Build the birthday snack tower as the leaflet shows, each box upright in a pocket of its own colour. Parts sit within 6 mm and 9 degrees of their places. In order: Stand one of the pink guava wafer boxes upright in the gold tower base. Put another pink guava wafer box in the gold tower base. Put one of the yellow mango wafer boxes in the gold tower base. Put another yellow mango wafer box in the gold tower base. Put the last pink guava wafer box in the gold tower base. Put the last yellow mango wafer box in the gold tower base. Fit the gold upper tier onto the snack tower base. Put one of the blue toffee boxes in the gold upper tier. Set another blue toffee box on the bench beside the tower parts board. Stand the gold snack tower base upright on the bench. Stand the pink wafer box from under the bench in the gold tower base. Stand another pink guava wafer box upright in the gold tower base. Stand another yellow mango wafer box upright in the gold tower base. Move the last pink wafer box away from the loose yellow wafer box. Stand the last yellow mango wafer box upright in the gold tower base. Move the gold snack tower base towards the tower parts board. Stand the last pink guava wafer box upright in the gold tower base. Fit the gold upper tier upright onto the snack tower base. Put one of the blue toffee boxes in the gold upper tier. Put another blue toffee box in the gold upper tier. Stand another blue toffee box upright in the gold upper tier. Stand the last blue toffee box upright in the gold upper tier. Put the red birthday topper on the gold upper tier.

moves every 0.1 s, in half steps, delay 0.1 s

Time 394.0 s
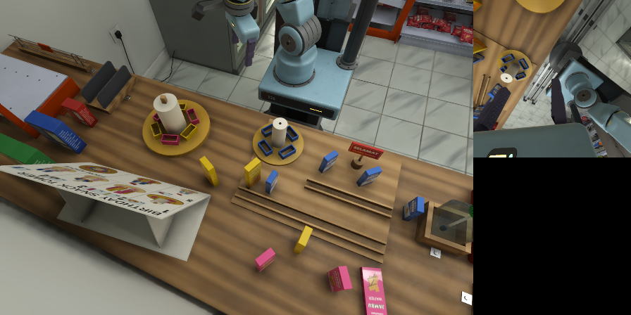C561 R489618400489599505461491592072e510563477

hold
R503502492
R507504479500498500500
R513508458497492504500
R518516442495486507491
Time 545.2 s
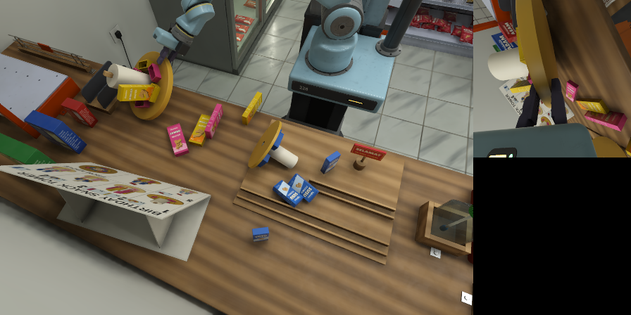C561 R428656425435564459555577534018e505553453

R517526512488500521500
R514526511488500521500
R514528511487500520500
R514528511487502520500
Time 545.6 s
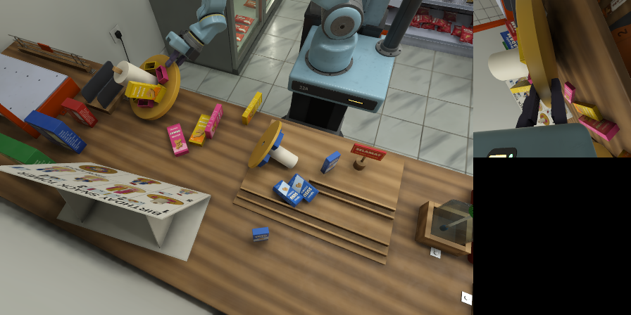C561 R432662427427552455544586528018e499558454

R513530509488502521500
R513530507488500521500
R511532508486500521500
R510530506486500521500
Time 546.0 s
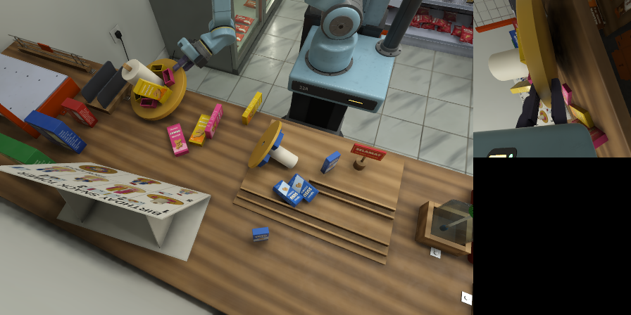C561 R435669429421538452531593520018e490568460

R509532504487500520500
R509532504487498520500
R508532503486498521500
R505530502487498518500
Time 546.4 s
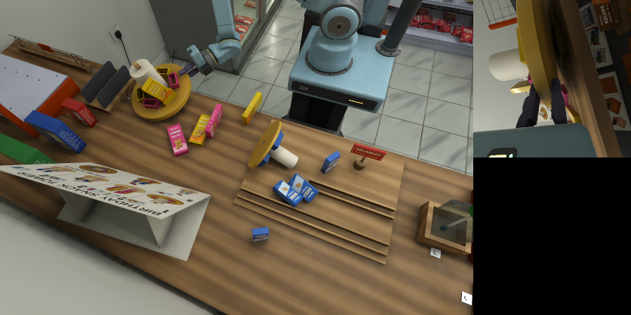C561 R437677431417522449519597512018e482583469

R505524502490500516500
R503520501491500513500
R503514501492500511500
R500508500496498509500
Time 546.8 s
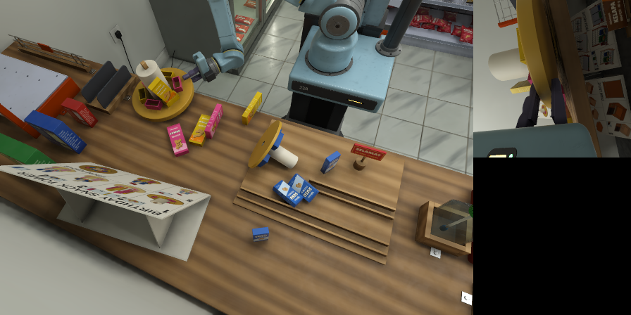C561 R438683431415511448509599506018e477597476

R500502500
R502498499497500504500
hold
hold
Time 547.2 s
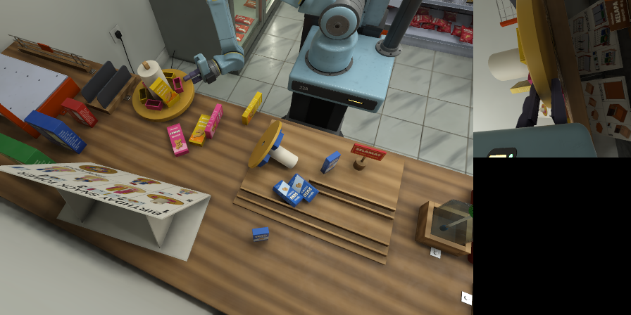C561 R438684431415509448507600505018e476600478

R500498500
R500502500496500506500
R501508502494500510500
R501510502494498510500
R501510502494500510500
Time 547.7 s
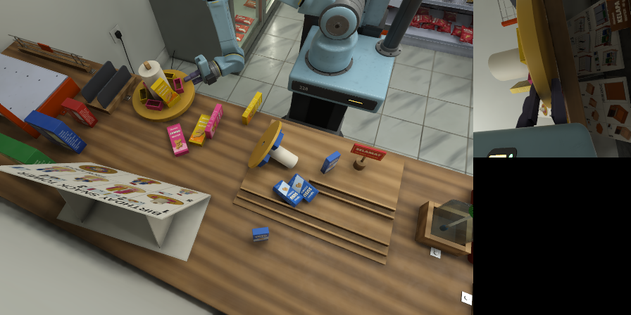C561 R438686431415506448505600504018e476604479

R502508499496500509500
R502506499495500507500
R500502500
R500500500498500505500
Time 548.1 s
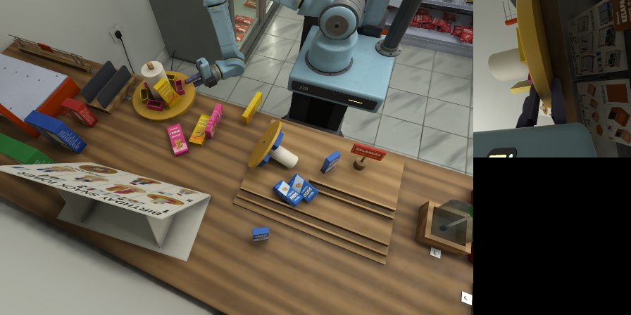C561 R438688431415501448501600501018e475610482

hold
R500498500497500504500
hold
hold
R500500500500500500516
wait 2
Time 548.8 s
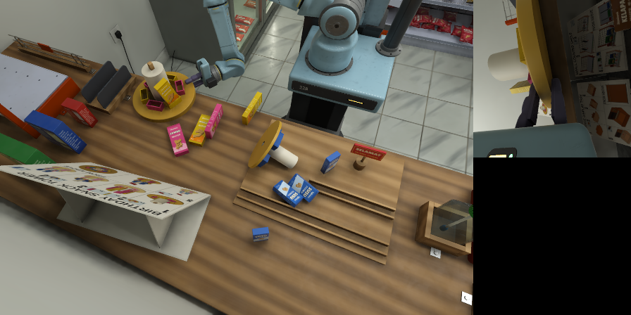C561 R438689431415502448501600501022e475610481

hold
hold
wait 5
R500502500
hold
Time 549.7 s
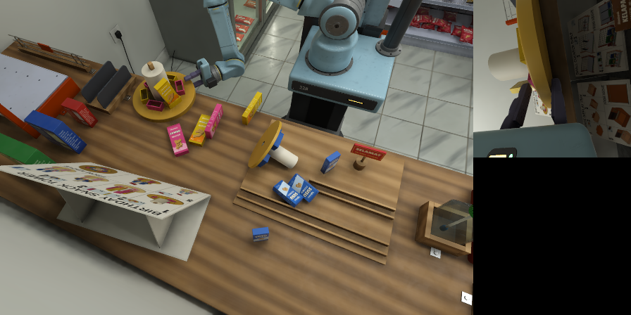C561 R438689431415501448500600501034e475610482

hold
hold
hold
hold
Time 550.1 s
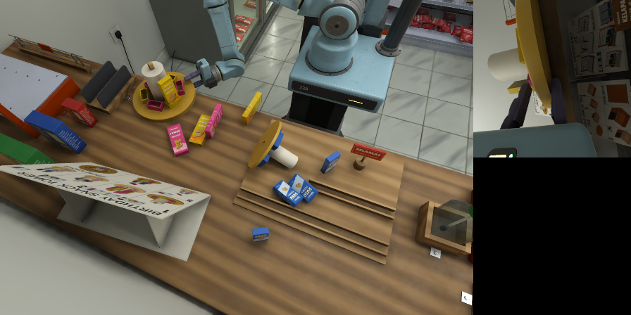C561 R438689431415501448500600501034e475611482

R502502499
R503506501
R506506504
R513506509
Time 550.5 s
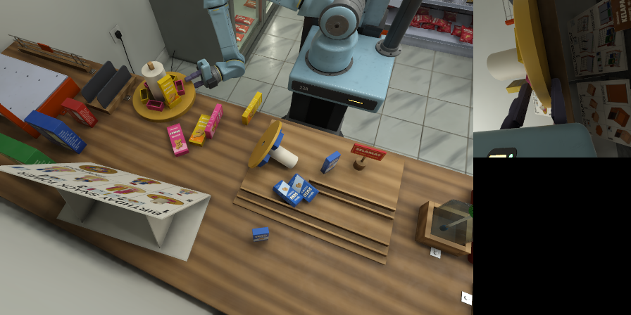C561 R438690431415501448500600501034e475611482

R526504516
R533500522
R538500523
R538500523
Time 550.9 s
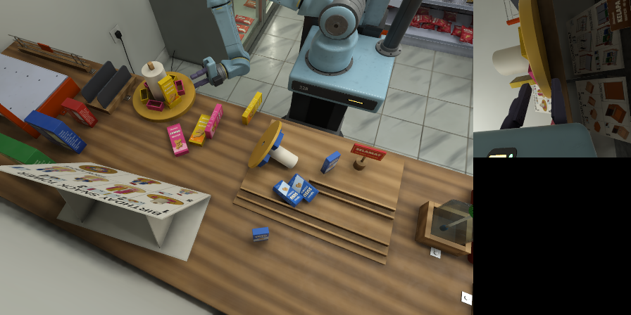C561 R444690435415501448500600501034e476612485

R531500518
R521500514
R513500507
R506500504
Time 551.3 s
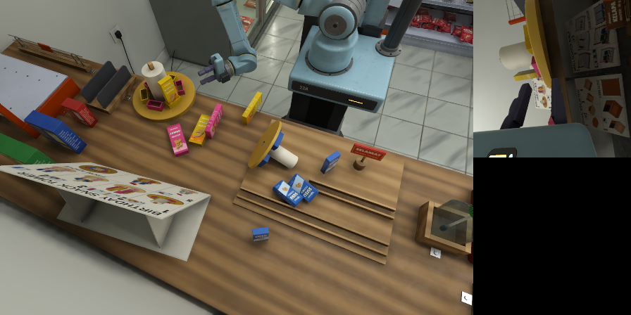C561 R450690439415501448500600501034e478613490

R501500502
hold
hold
R500500500
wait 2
R500502500e502504504
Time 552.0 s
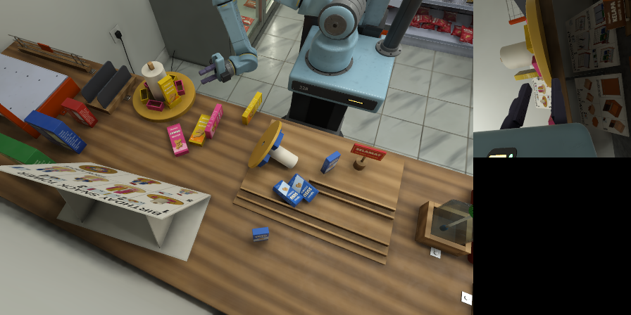C561 R451690439415501448500600501034e478614491

R500506500e502508504
R500512500e502512504
R500518500e501518502
R500526500e501524502
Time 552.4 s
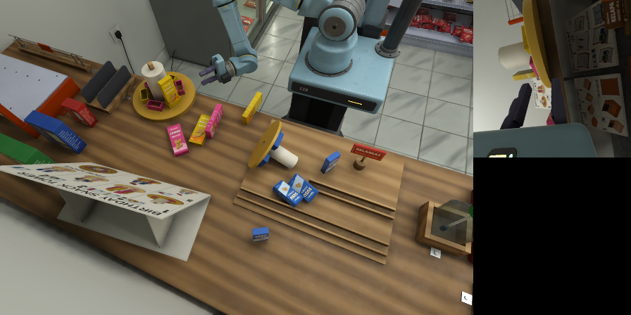C561 R451692439415501448500600501034e478615491

R500532500e500530500
R500538500e500536500
R500542500e500540500
R500548500e500548500
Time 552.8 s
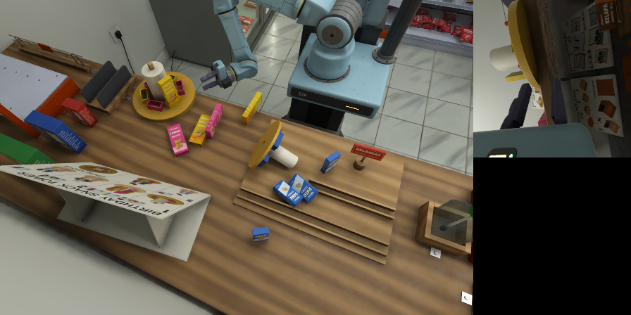C561 R451700439415501448500600501034e478622491

R500552500e498552501
R500554500e498552501
R500548500e498548501
R500538500e500536500
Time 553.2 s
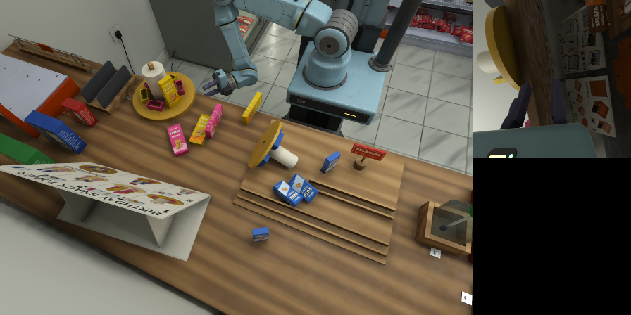C561 R451711439415501448500600501034e478633492

R500538500e500536500
R500542500e500542500
R500540500e500540500
R500540500e500538500
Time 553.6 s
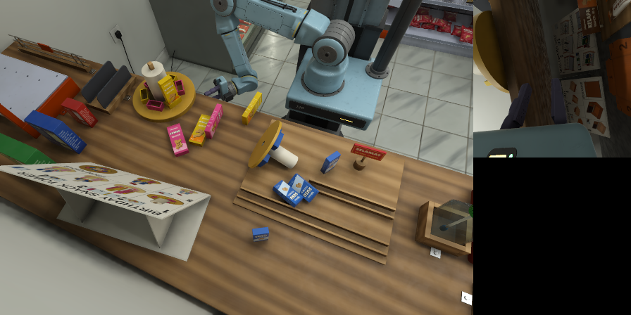C561 R451720439415501448500600501034e478642492

R500542500e500542500
R500542500e500540500
R500544500e500542500
R500546500e500544500
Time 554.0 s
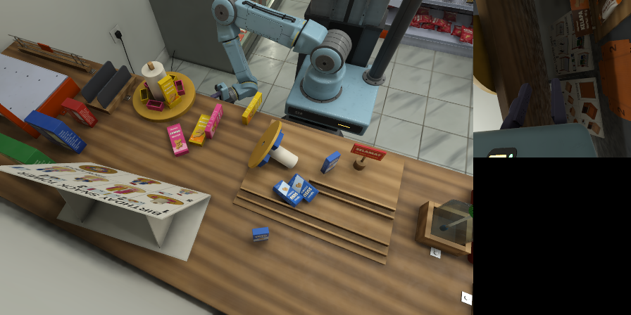C561 R451729439415501448500600501034e478651492

R500542500e501542502
R500544500e501544502
R500542500e500542500
R500540500e500540500
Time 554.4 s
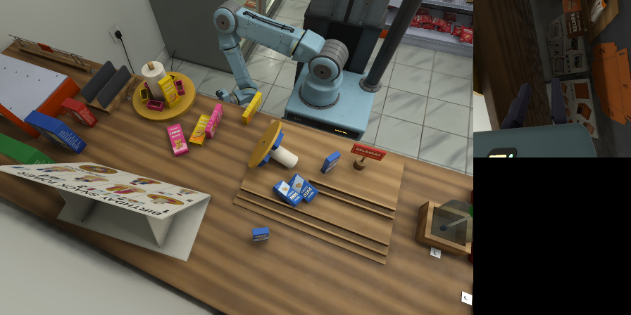C561 R451739439415501448500600501034e478661492

R500538500e500538500
R500538500e500538500
R500540500e500538500
R500542500e500542500
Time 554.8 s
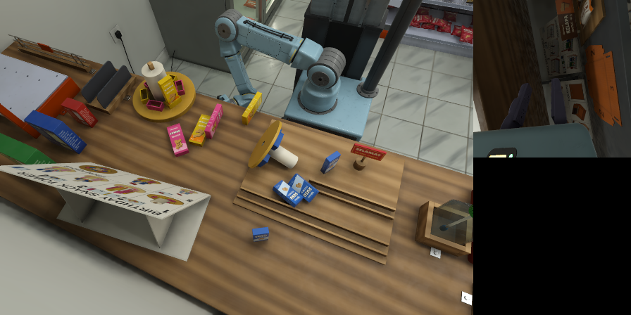C561 R451747439415501448500600501034e478670492

R500542500e500542500
R500540500e500538500
R500540500e500540500
R500544500e500542500
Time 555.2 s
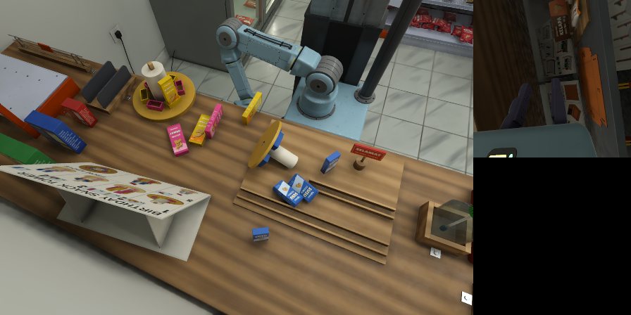C561 R451756439415501448500600501034e478679492

R500544500e500542500
R500544500e500544500
R500544500e500544500
R500542500e500542500
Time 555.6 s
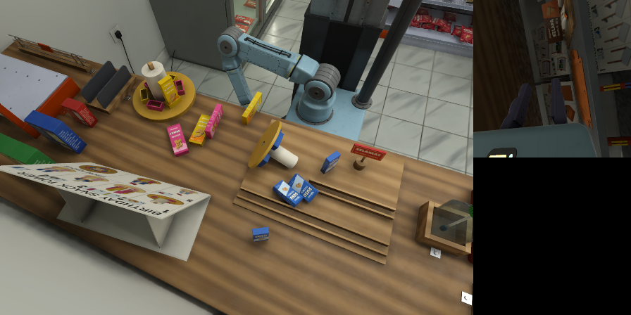C561 R451766439415501448500600501034e478688492

R500544500e500542500
R500542500e500542500
R500540500e500540500
R500540500e500538500
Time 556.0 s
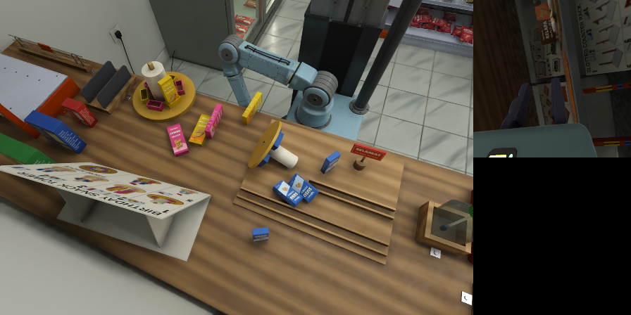C561 R451775439415501448500600501034e478698492

R500542500e500542500
R500542500e500540500
R500538500e500538500
R500534500e500534500
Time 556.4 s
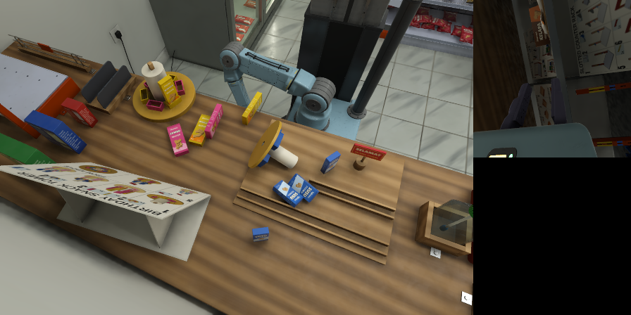C561 R451784439415501448500600501034e478707492

R500526500e502526499
R500522500e502522499
R500514500e502514499
R500508500e500506500
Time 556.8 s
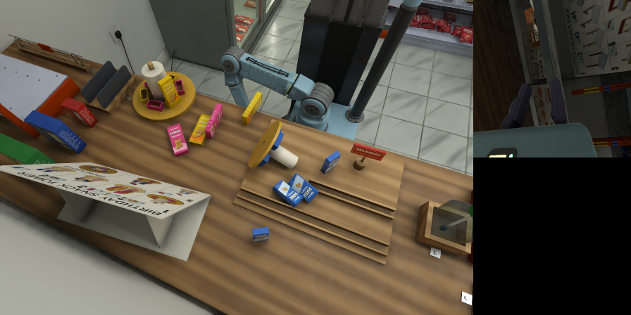C561 R451790439415501448500600501034e478713491

Re499506498
hold
hold
hold
R500500500 B500503500
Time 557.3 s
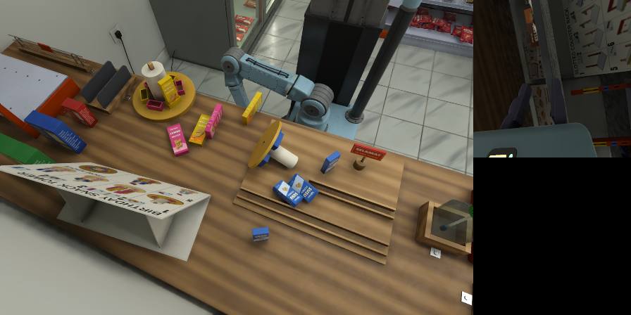C561 R451790439415501448500600501034e478714491

B500514500
B501528500
B501541500
B500551500
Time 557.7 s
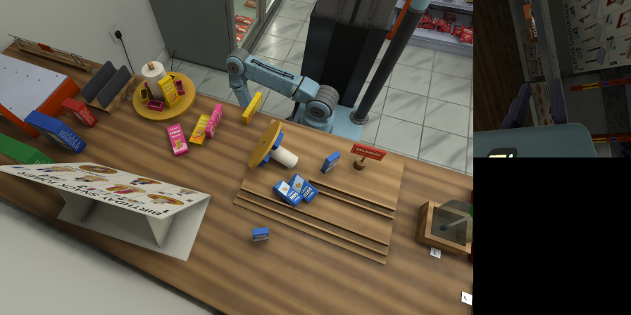C561 R458790435415501448501600501034e484714489

B500556500
B501559500
B501557500
B500550500
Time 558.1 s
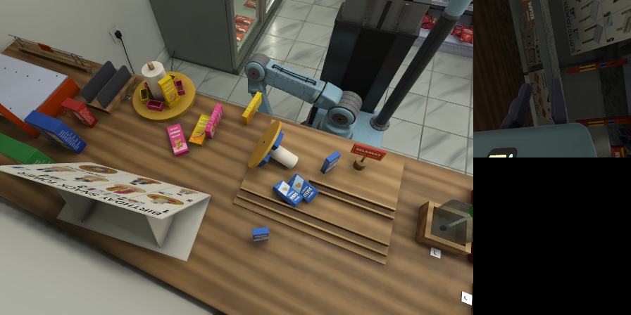C561 R481790426415501448500600501034e505714479

B500541500
B500530500
B500516500
hold
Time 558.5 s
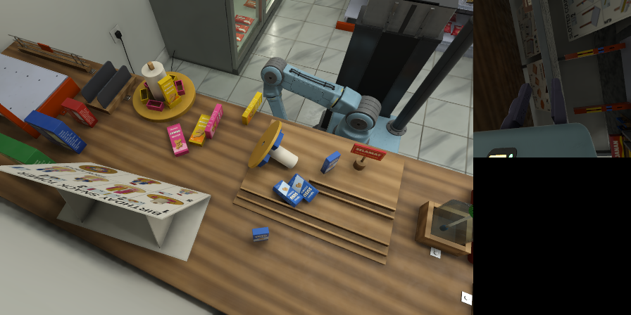C561 R496790419415501448500600501034e523714472

hold
hold
hold
hold
R497514504500500500534
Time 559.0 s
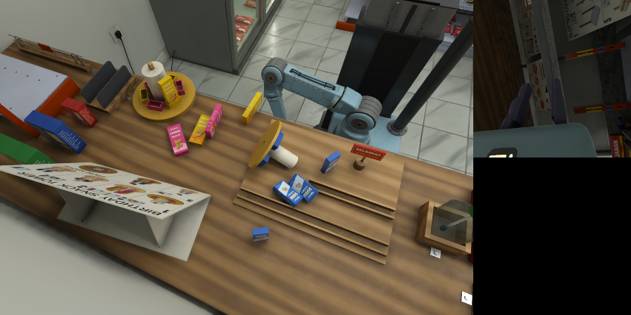C561 R496790419415501448500600501034e523714472

R494530505
R490552507496502497500
R487568511494506492500
R487568511488510486500
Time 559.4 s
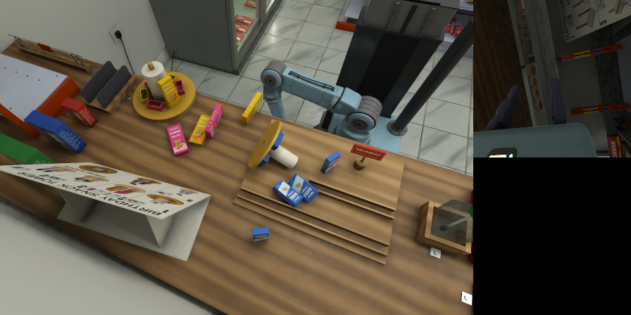C561 R494797420415501448501600500057e523720472

R488562508483514479500
R489550505482516478500
R490544503482516478500
R490542503480516478500
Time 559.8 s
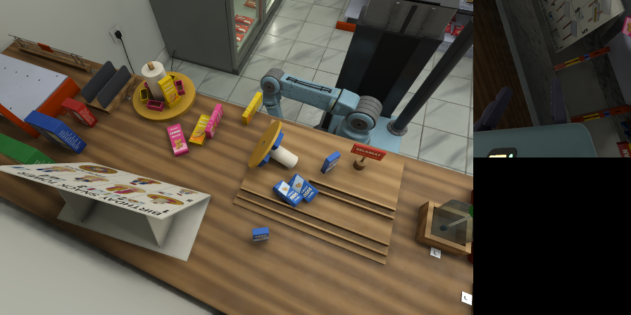C561 R492810422411507456514598488068e523731474

R490540503480518478500
R493538499482516478500
R492538497482516478500
R492538497482516478500
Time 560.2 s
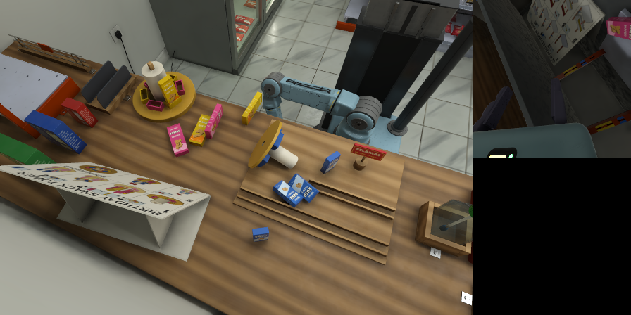C561 R490819422408517466527592472068e524738475

R492538497481516476500
R493536495482516478500
R494536492482516478500
R493534490480516478500
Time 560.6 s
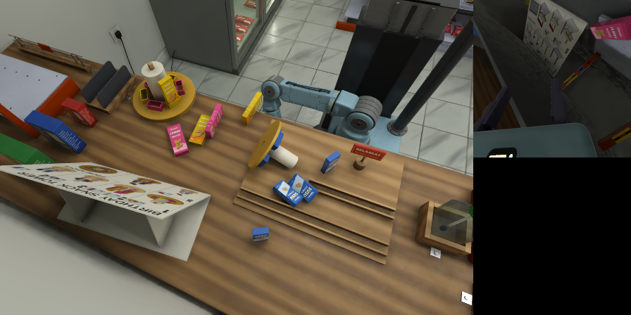C561 R488827421408528474538581455068e524742475

R493534490480516478500
R493534490481516476500
R493532490481516476500
R494530487482516478500
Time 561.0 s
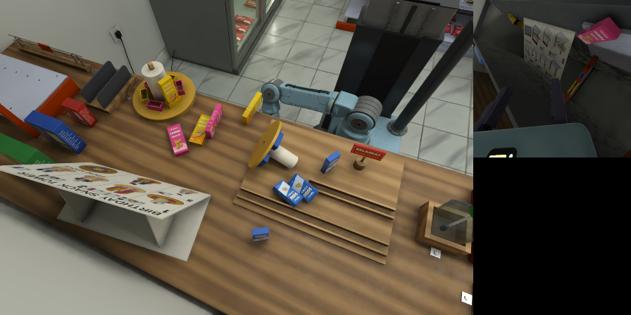C561 R487835419411541480544566439068e523745474

R495530485482516478500e500514496
R494528483482516478500
R493528486482516478500
R494526483482516478500
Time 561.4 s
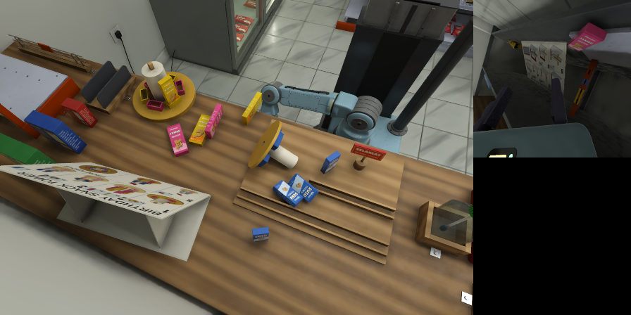C561 R485841416417553484545549426068e523748472

R495526480480516478500
R496526478480516478500
R496524478482516478500
R496522478482516478500e496508487
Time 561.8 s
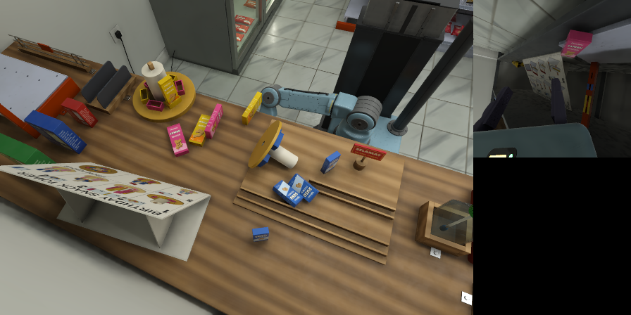C561 R484847412424564486542530414068e522749469

R495522476482516478500e497510490
R496522473482514478500e495506485
R493522468482514478500
R491526455484512481500
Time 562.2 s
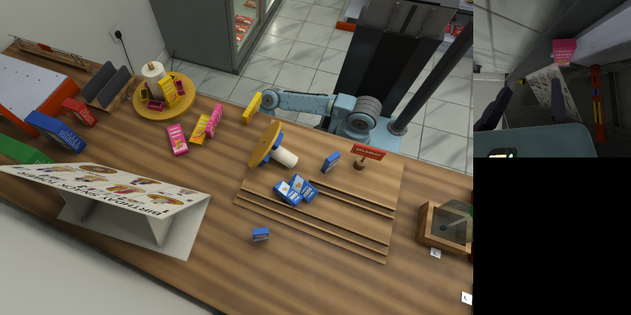C561 R483852406434574485535512407068e521751466

R490528445489510487500
R489522447494506492500e488522454
R491514460e492516466
R495508476e496510478
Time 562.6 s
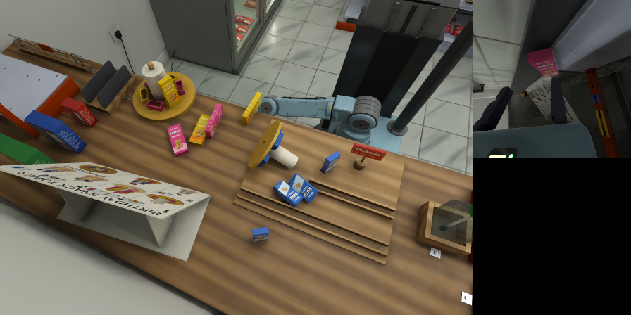C561 R481857396441579483528500404068e518754457

R497504486
hold
hold
R500500500
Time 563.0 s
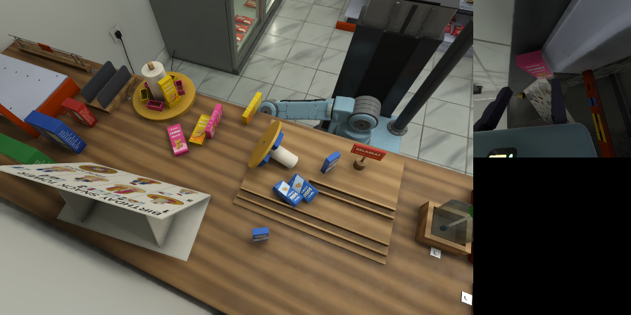C561 R480859392442579483528500404068e517756454

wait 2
R496508500
R488518499
R483530497
R481534498
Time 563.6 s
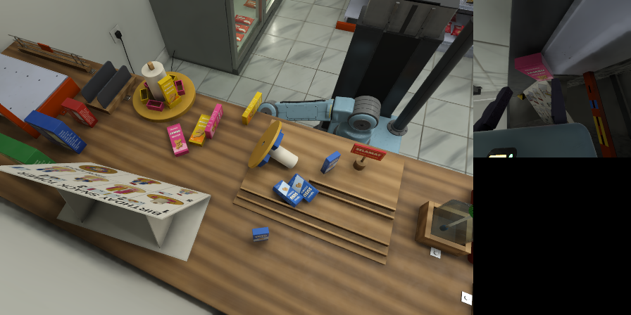C561 R478861392441579483528500404068e517757453

R480536501502498499500
R481530503e504526489
R485524505e505524497
R488516508e504514498
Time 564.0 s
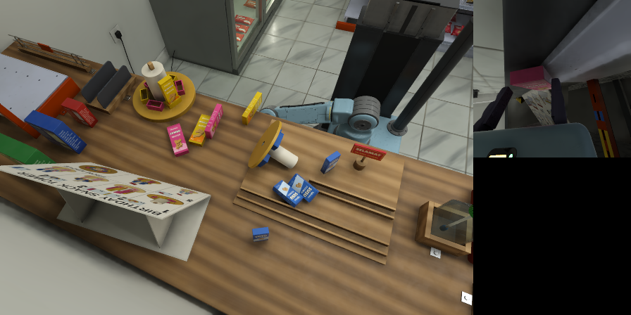C561 R474869392442580483529500404068e518763449

R494508505
R498506501
hold
R500500500
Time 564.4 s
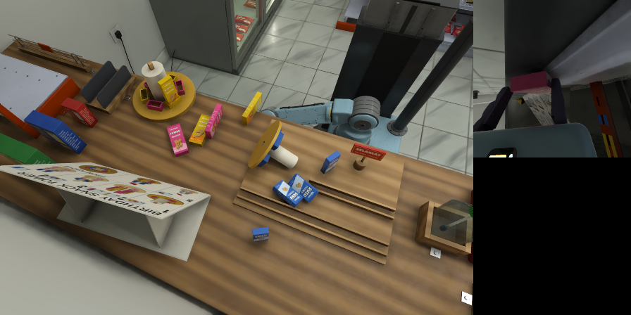C561 R473871393442579483529500404068e518764449

R500498500500502500460
R500500500500502500460
R500500500500500500460
R500500500500500500460
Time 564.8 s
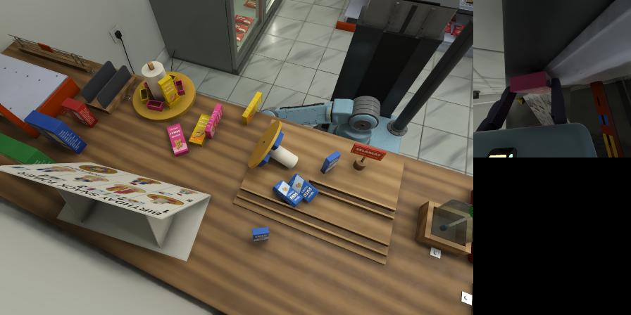C561 R473870393442579483528500404054e518765449

R500500500500500500460
R500500500500500500490
R500500500500500500490
R500500500500500500490
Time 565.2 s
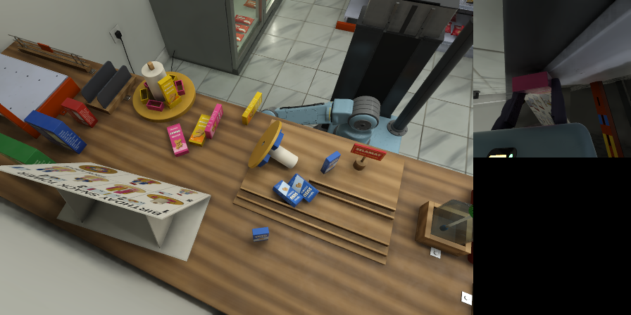C561 R473870393442580483528500404043e518765449

hold
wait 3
R500486500
R500470504
R503460519
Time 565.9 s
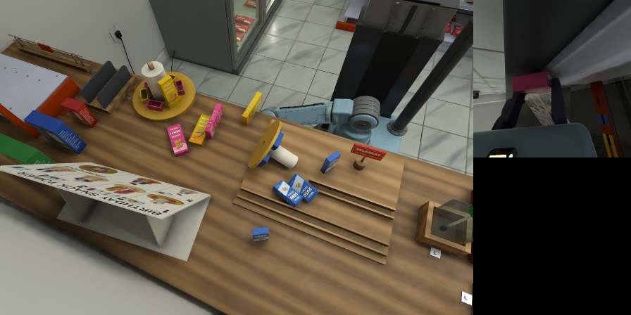C561 R473869393442580483528500404043e518764449

R504456536
R510454560e509460563
R513450581e519456582
R514448587
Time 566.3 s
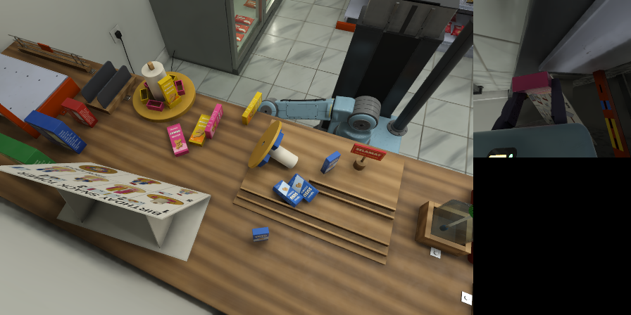C561 R474860401442580483528500404043e518754457

R515444589501498502500
R516440581504492503500
R514436573509486504500e525428559
R511440559516480505500
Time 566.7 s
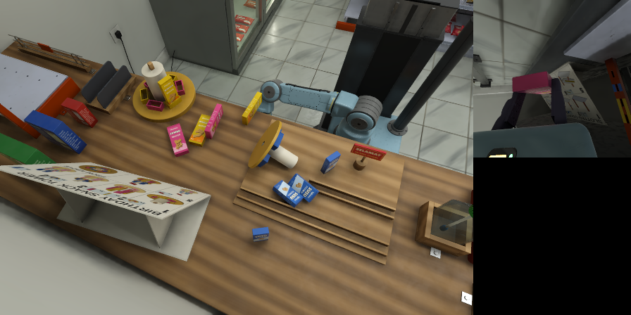C561 R478848419441579483530502405043e523741474

R509448545520476508500
R507454532521474510500
R507458528522472509500
R505460524522472509500
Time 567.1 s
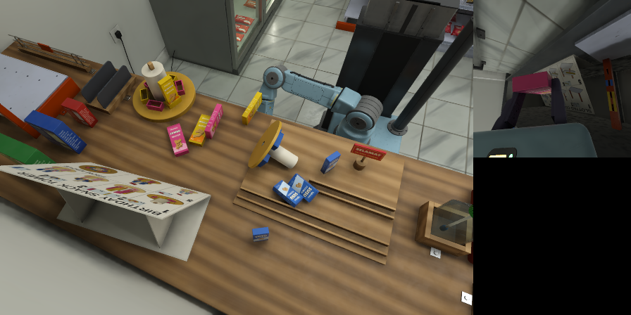C561 R480836430440578483545516412043e526727479

R504460522522472509500e507450501
R505458520522472509500
R504458518521472510500
R504458516521472510500
